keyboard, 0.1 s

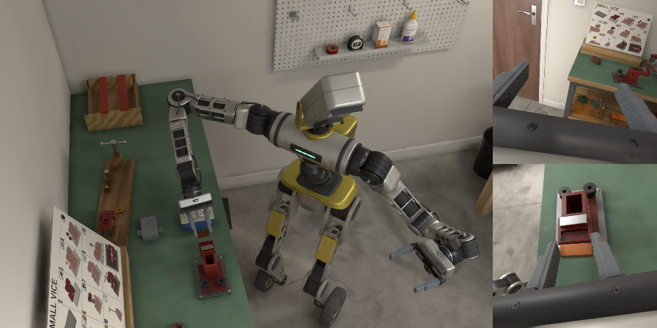R -143 1380 1036, 26 64 -72, -94 0 -35, 40. L 458 1246 793, -93 7 -37, -37 4 93, 110. Base. Camera 1497, 0 71 70, 100 0 0

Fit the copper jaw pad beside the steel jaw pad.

R> x10
